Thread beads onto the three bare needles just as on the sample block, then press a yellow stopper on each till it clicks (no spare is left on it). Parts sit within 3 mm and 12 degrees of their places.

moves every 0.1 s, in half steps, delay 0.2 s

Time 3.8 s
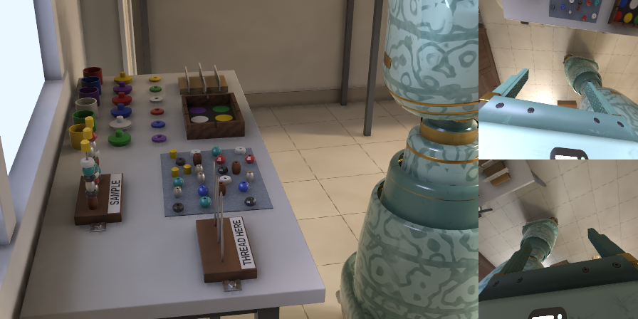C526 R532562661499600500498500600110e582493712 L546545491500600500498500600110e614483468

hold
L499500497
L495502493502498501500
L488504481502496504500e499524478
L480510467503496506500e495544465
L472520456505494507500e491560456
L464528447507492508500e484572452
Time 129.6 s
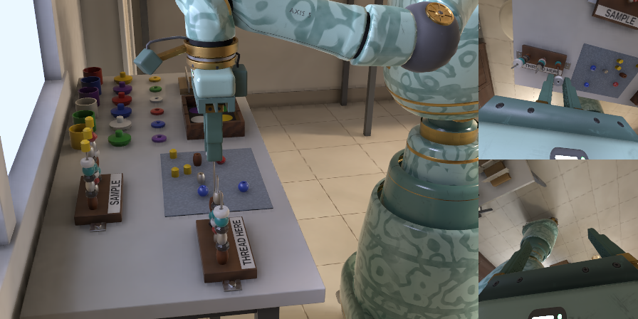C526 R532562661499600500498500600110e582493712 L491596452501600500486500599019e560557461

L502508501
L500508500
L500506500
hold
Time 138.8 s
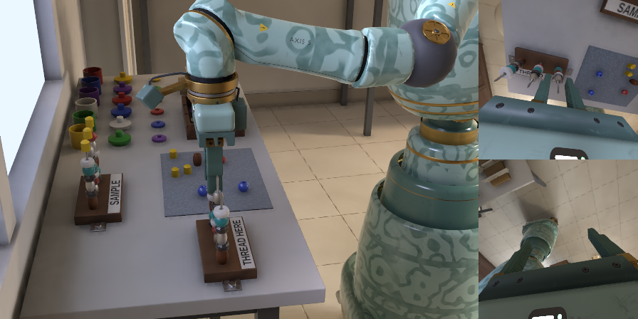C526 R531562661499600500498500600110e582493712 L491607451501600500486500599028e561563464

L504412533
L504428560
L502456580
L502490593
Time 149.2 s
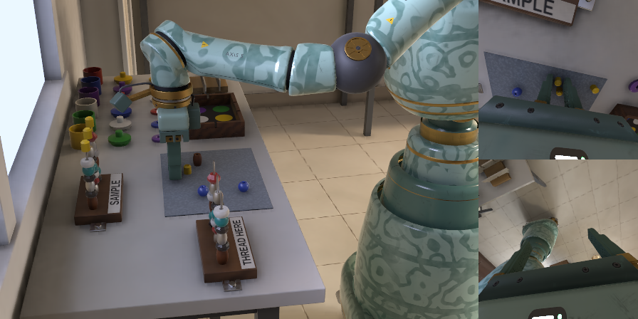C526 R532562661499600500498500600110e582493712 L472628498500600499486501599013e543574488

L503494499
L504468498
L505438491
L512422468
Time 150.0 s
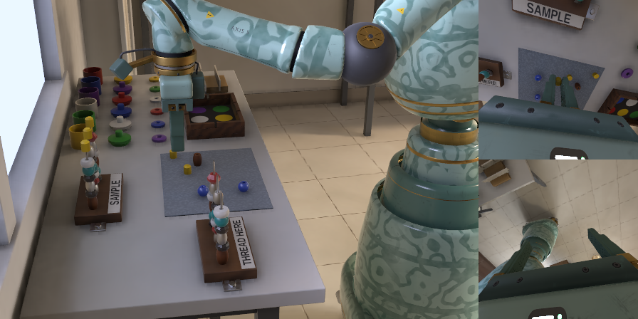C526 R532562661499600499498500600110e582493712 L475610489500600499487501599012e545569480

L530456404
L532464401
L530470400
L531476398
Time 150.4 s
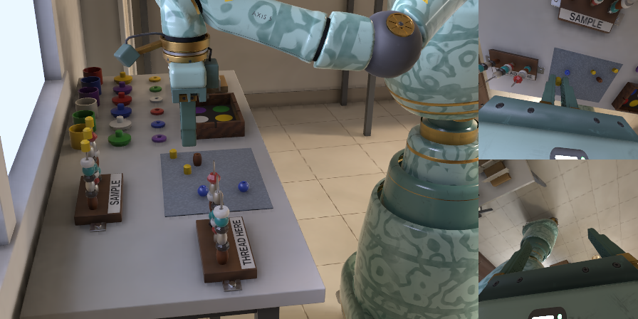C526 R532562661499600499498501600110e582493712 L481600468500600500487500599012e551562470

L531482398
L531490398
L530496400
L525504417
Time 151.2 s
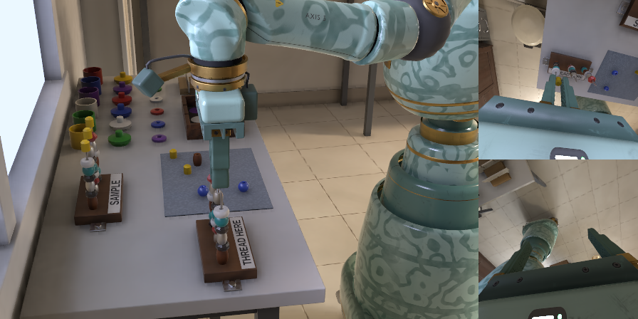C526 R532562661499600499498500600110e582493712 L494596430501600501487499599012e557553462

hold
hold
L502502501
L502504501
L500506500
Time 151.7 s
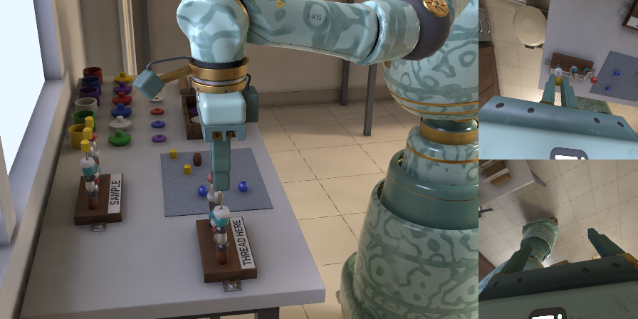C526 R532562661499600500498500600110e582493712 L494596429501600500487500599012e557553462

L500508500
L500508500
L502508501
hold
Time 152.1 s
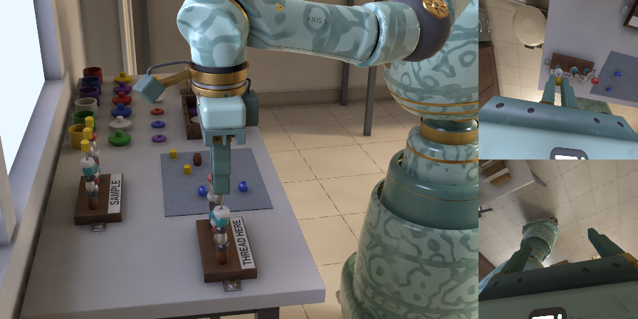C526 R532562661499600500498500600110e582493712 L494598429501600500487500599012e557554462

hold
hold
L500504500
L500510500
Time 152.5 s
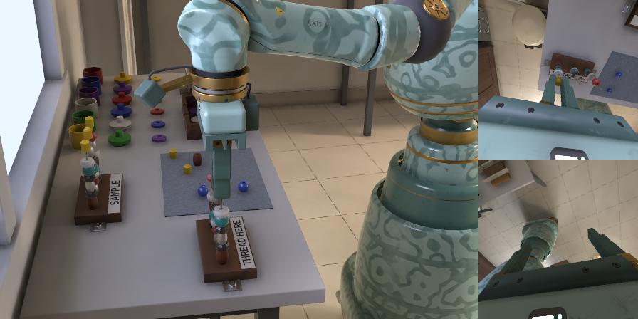C526 R532562661499600500498500600110e582493712 L494599430501600500487500599012e557554462

L500512500
L500514500
L500518500
L500520500
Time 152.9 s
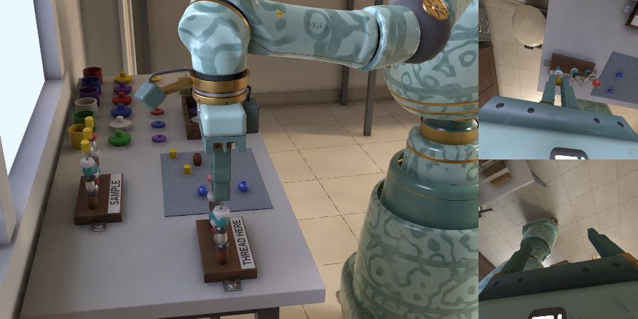C526 R532562662499600499498501600110e582493712 L494600430500600500487500599012e557555462

L500522500
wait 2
L500516500
L500508500
L502502501
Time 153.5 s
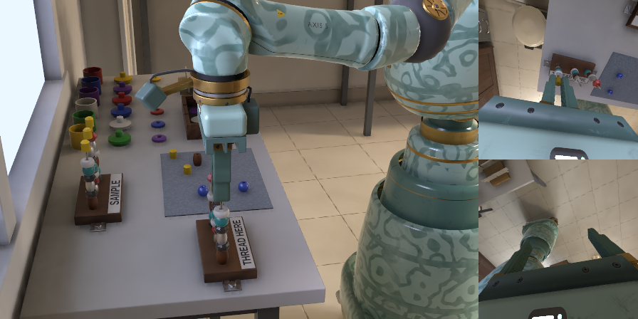C526 R532562662499600499498501600110e582493712 L494600430500600500486500599012e557555463

L502496501
hold
hold
L502496501500500500510
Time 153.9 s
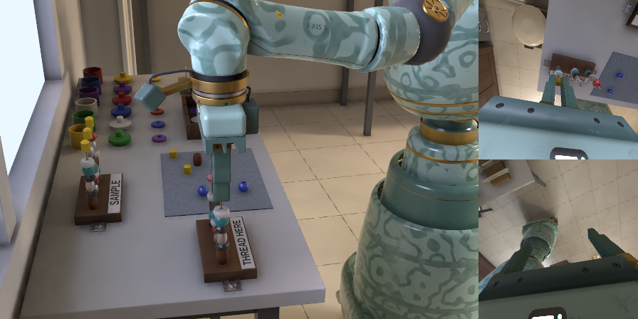C526 R531562661499600500498500600110e582493712 L494600430501600500486500599012e557555462

hold
hold
L500498500
L500494500
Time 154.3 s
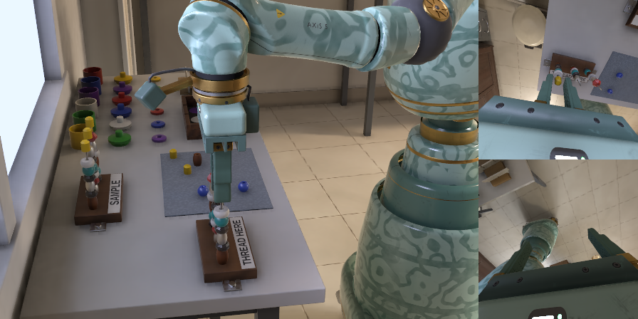C526 R532562661499600500498500600110e582493712 L494599430500600500486500599022e557555462

L500470504
L499442513
L494430534
L488432557
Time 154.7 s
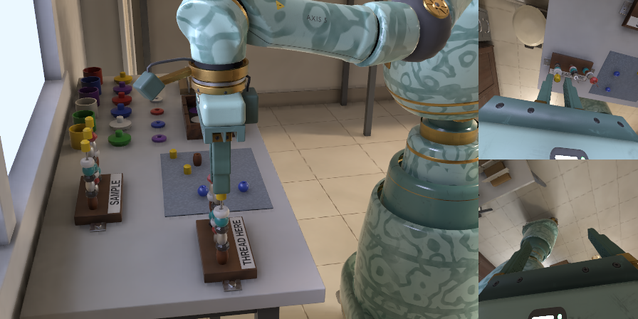C526 R531562661499600500498500600110e582493712 L494595430501600500486500599022e557554462

L481452577
L478476591
L475498596
L476514597
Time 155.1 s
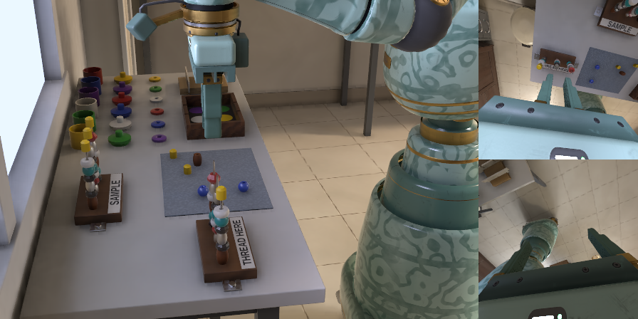C526 R532562661499600500498500600110e582493712 L490582444500600499486501599022e557550461

L476524597
L476530594
L475536592
L476540590
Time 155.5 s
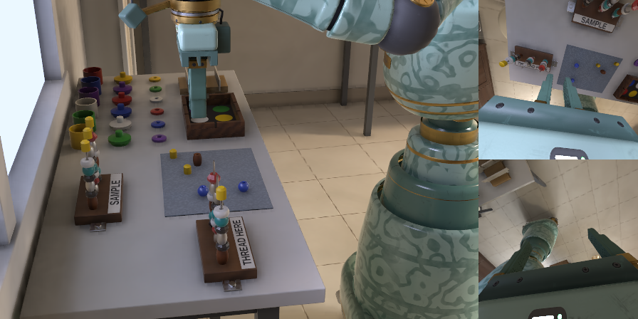C526 R532562661499600500498500600110e582493712 L484586465500600499486501599022e554552464

L477542588
L478544586
L479548585
L478552582e474538549
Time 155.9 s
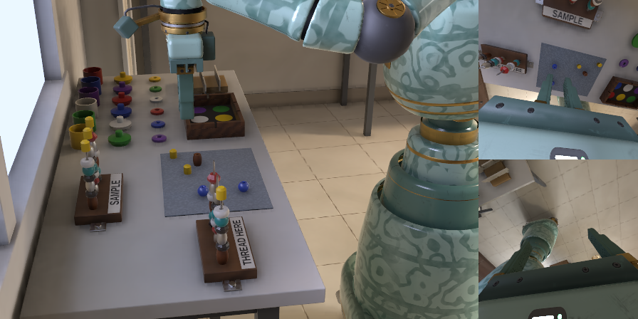C526 R532562661499600500498500600110e582493712 L478595484501600499486501599022e548557471

L479556580
L478558578
L480562574
L483566566
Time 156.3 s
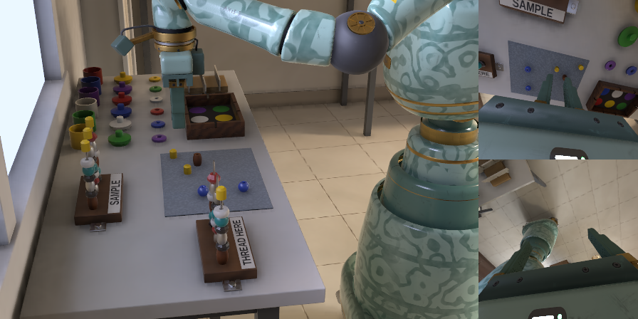C526 R531562661499600500498500600110e582493712 L473607502501600499486501599022e542565481

L486560548
L491548527
L498526511
L501508503
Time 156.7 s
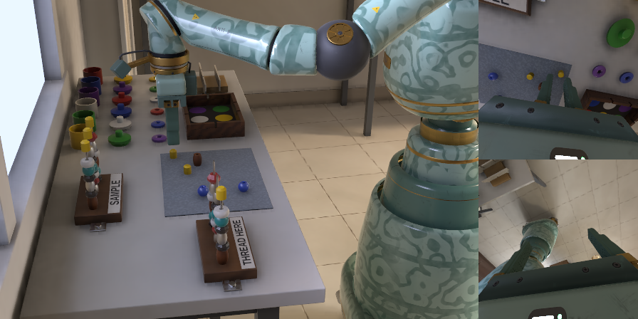C526 R531562662499600500498500600110e582493712 L470621515501600499486501599022e538571493

hold
hold
L501510498
L500520500
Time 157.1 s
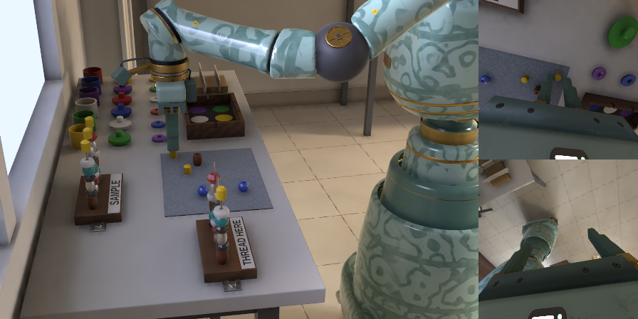C526 R532562661499600500498500600110e582493712 L469623516501600499486501599022e538572494

L500522500
L500516500
L502510501
hold
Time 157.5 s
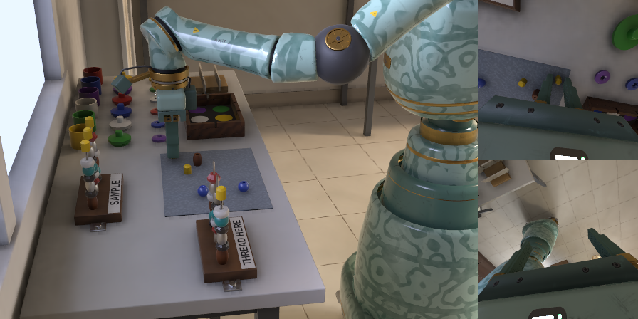C526 R531562661499600500498500600110e582493712 L469627516501600499486501599022e538573495

hold
L500498500
L501498498500500500478
hold
hold
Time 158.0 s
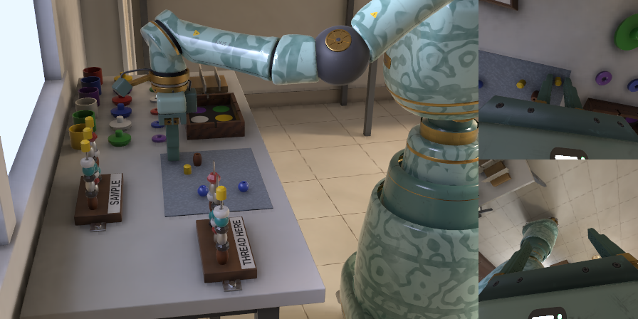C526 R532562661499600500498500600110e582493712 L469628516501600499486501599022e538574495

hold
L500494500
L501468498
L505440491
L512424468
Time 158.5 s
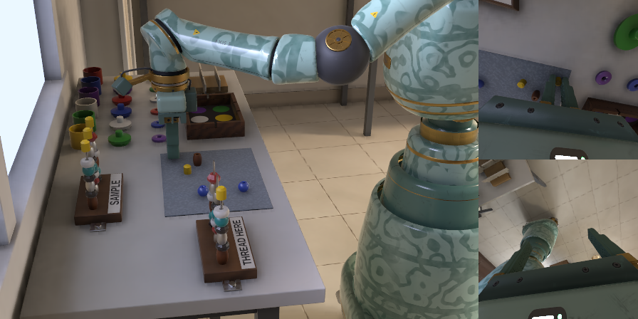C526 R531562661499600500498500600110e582493712 L470627516501600499486501599012e538574495

L519422444
L524428426
L525436417
L527442414
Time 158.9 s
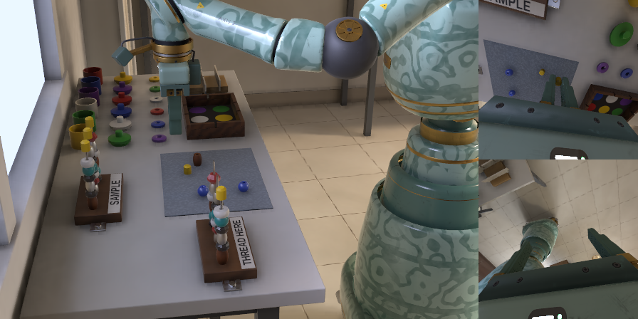C526 R532562661499600499498501600110e582493712 L472611507500600499487501599012e540568487

L528448412
L528454408e530476455
L527460405
L527468405
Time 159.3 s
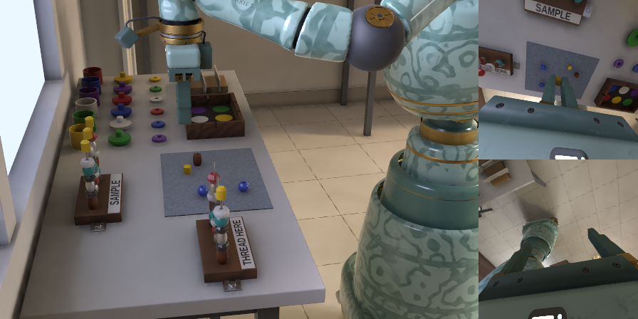C526 R532562661499600499498501600110e582493712 L478599488500600500486500599012e546561474

L528472403
L529480401
L529490401
L530504400e524500482
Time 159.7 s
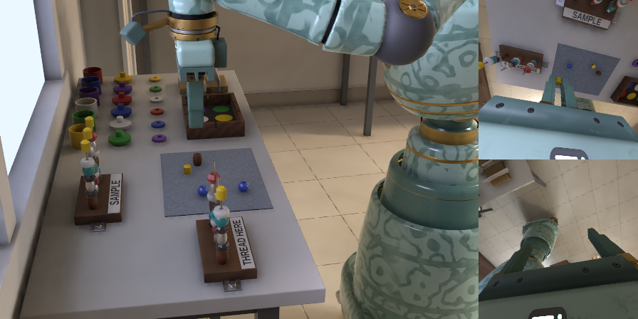C526 R532562661499600499498501600110e582493712 L484592467500600500487500599012e553556466

L527514405
L522522422
L515522446
L509516473
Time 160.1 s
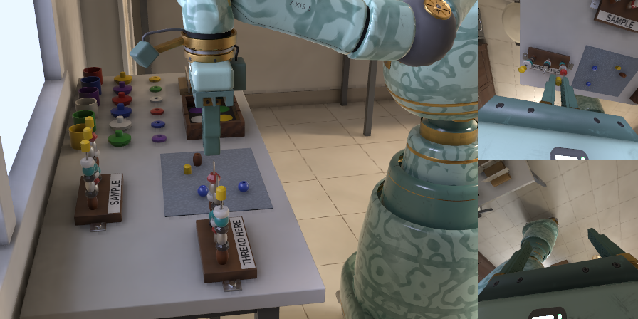C526 R532562661499600499498501600110e582493712 L491593446501600501487499599012e559555461

hold
hold
hold
hold
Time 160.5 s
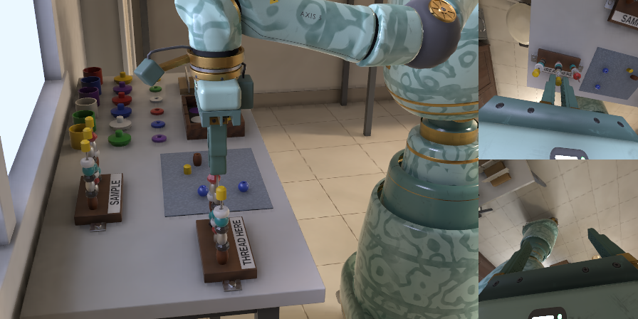C526 R532562661499600499498500600110e582493712 L492596440500600500486500599012e560556461

L500502500
L500504500
L502506501
L502508501
L500508500
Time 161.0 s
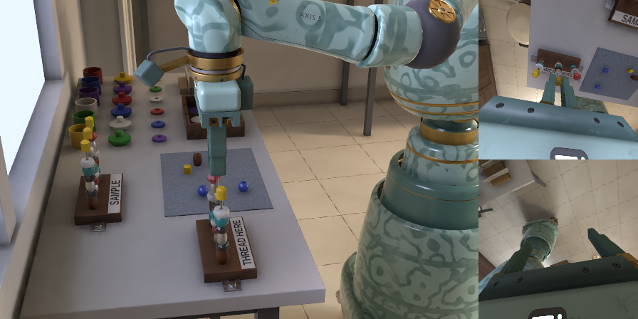C526 R532562661499600500498500600110e582493712 L492597440501600500486500599012e560556461

L500508500
hold
hold
hold
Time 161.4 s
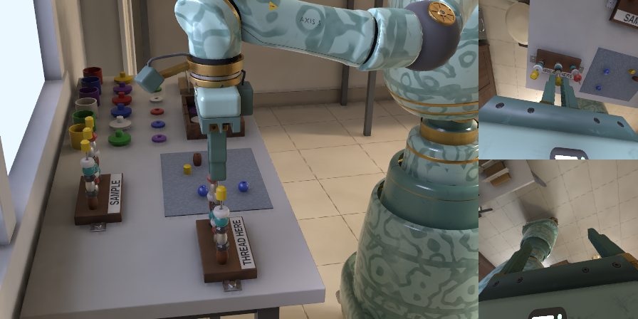C526 R532562661499600500498500600110e582493712 L492599440501600500486500599012e560557461

L500504500
L500510500
L500512500
L502514501
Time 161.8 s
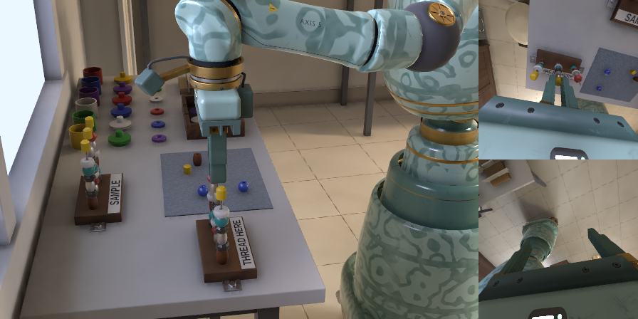C526 R532562661499600500498500600110e582493712 L492600440501600500486500599012e560557461

L502518501
L500522500
hold
hold
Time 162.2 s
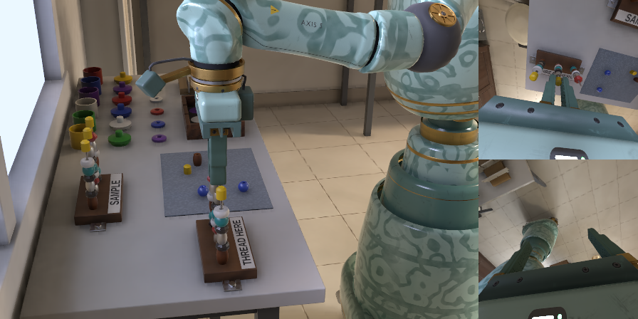C526 R532562662499600499498501600110e582493712 L492600440500600500486500599012e560557461

hold
L502516501
L502508501
L502502501
L502496501
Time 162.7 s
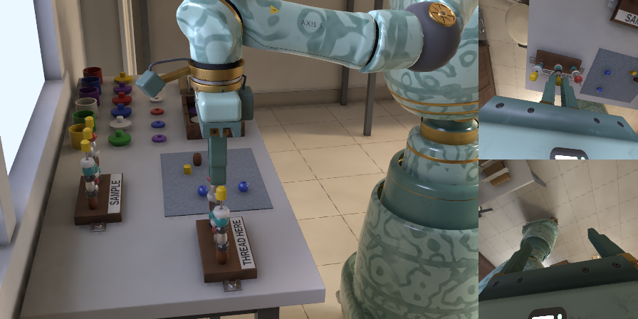C526 R532562662499600499498501600110e582493712 L492600440500600500486500599012e560558461

hold
hold
L502496501500500500510
hold
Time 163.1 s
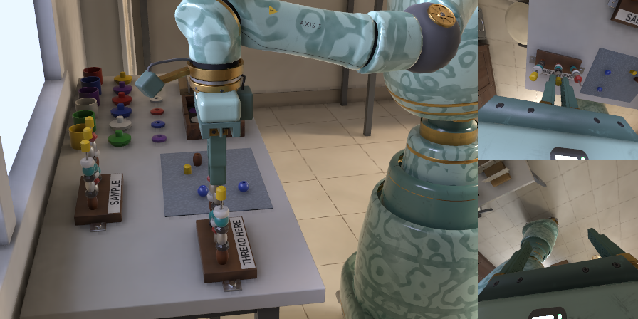C526 R531562661499600500498500600110e582493712 L492600440501600500486500599012e560557461

hold
hold
L500494500
L500468504
L499440513
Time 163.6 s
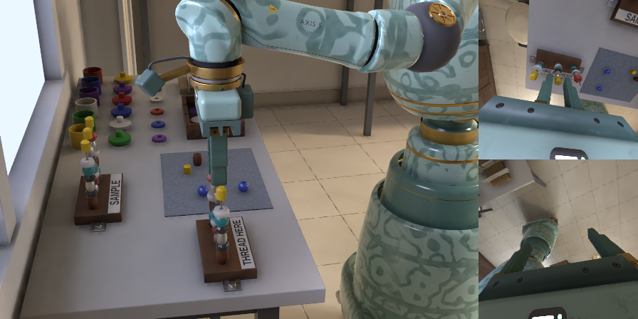C526 R532562661499600500498500600110e582493712 L492600441501600500486500599022e560557461

L493432540
L486440568
L480472587
L478506598
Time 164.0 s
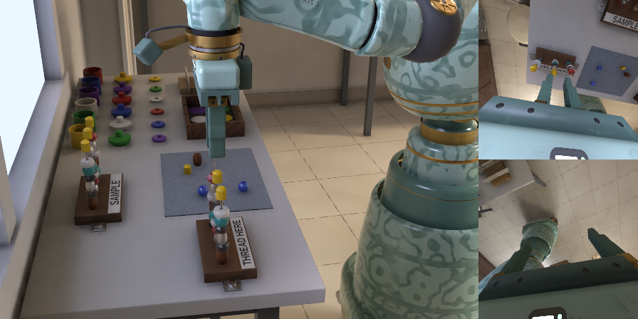C526 R532562661499600500498500600110e582493712 L491589445500600500486500599022e559553460

L478532598e480528523
L478546594
L479556589
L479562585
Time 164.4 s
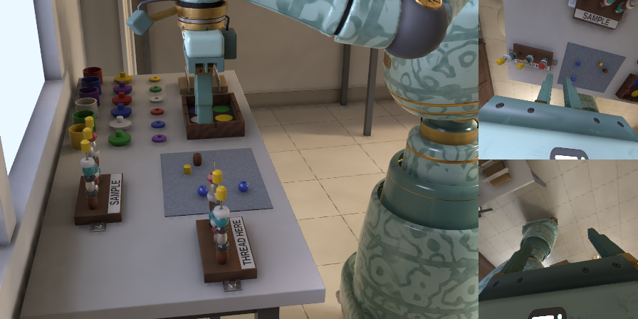C526 R532562661499600500498500600110e582493712 L486588465500600499486501599022e555554463

L482566580
L482570575
L482574571e484550548
L483576566
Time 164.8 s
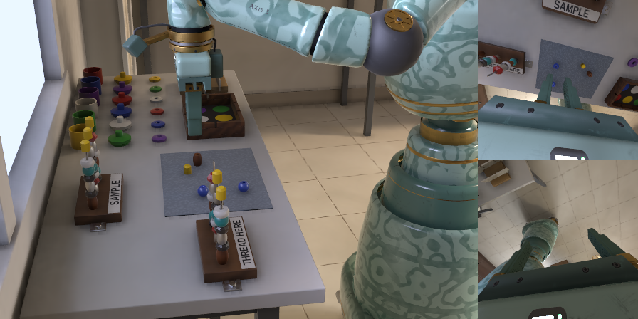C526 R532562661499600500498500600110e582493712 L481602484501600499486501599022e550562471

L488566553
L491548536
L496526519
hold
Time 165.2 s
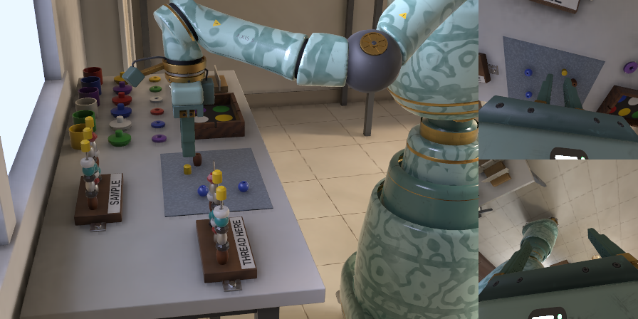C526 R531562662499600500498500600110e582493712 L478618498501600499486501599022e547572481

hold
hold
L500512500
L500526500
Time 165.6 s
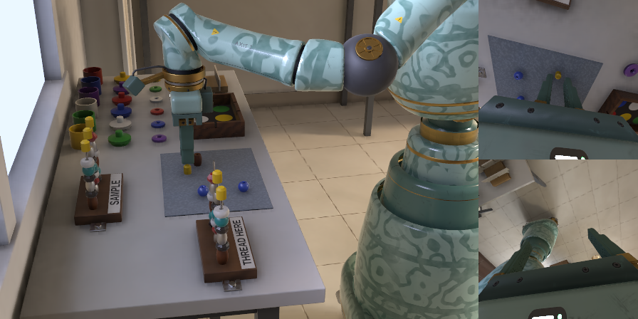C526 R532562661499600500498500600110e582493712 L477622500501600499486501599022e546574483

L500528500
L501522498
L502512501
hold
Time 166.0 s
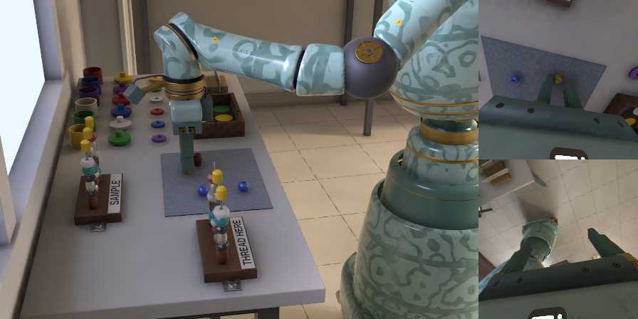C526 R532562661499600500498500600110e582493712 L477626500501600499486501599022e547575484

L500500500
hold
L500498500500500500478
hold
hold
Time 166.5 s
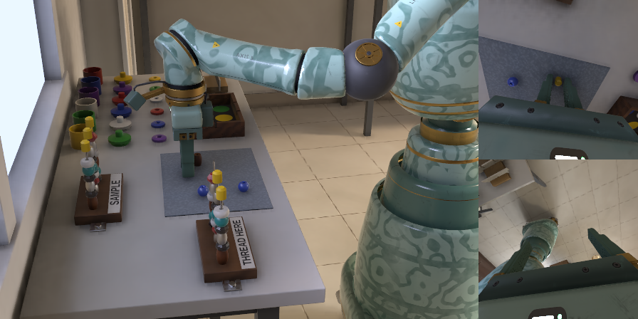C526 R532562661499600500498500600110e582493712 L477628500501600499486501599022e547576484

hold
L502494501
L503470499
L504442493
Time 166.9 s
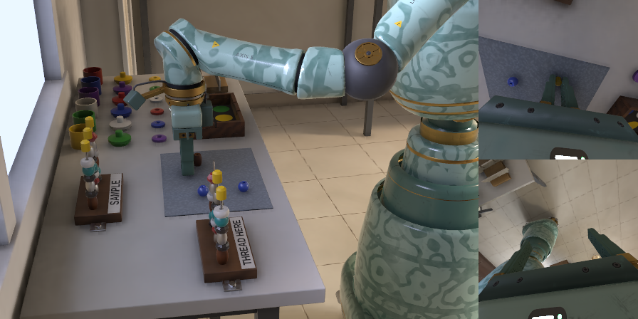C526 R532562661499600500498500600110e582493712 L477628500501600499486501599012e547576484

L508424474
L514420455
L519424439
L519430430
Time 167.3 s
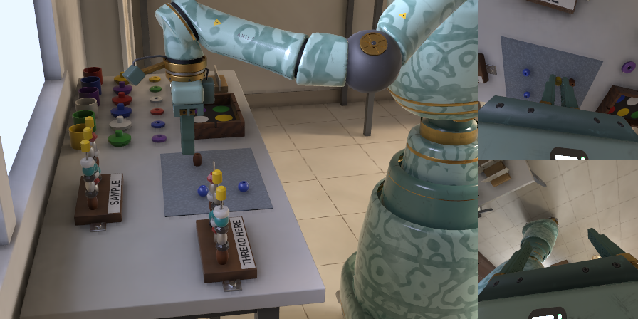C526 R532562662499600499498501600110e582493712 L478615497500600499486501599012e547571480

L521438424
L524446419e524470463
L524456415
L525466413
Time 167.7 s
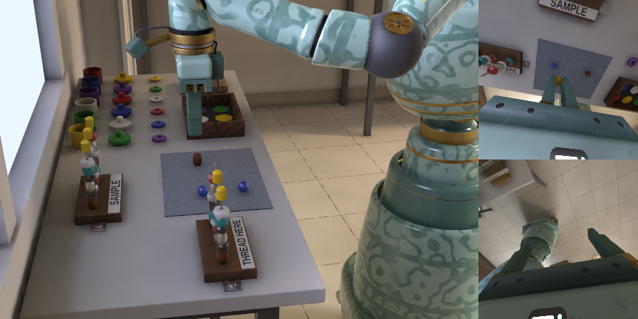C526 R532562661499600499498501600110e582493712 L483600481500600500487500599012e551562470

L525478408
L525492408
L520508426
L512516447499500502500
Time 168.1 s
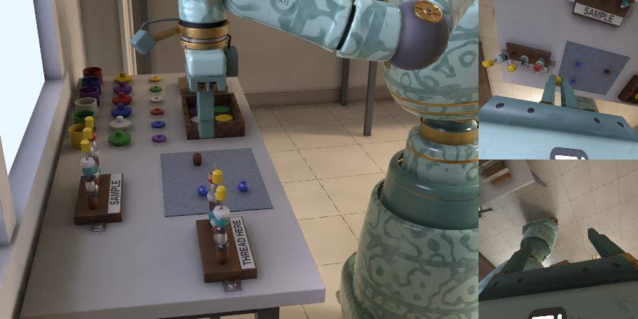C526 R532562661499600499498501600110e582493712 L488594461501600500487500599012e557557463

L507512472
hold
hold
hold
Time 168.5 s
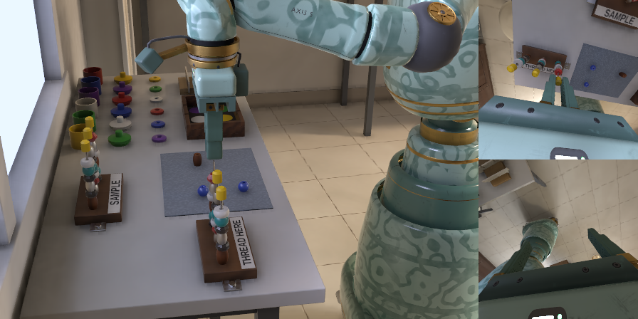C526 R532562661499600499498500600110e582493712 L491596451500600500487500599012e561557461

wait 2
L500500500
L500502500
L500506500e497510505
L503508499
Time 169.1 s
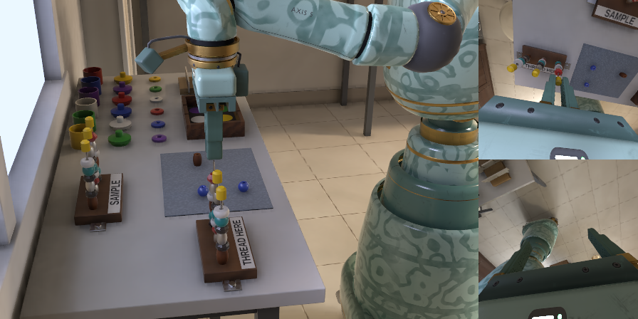C526 R532562661499600500498500600110e582493712 L491596452500600500487500599012e561557461

L503508499
L500508500
L500508500
hold
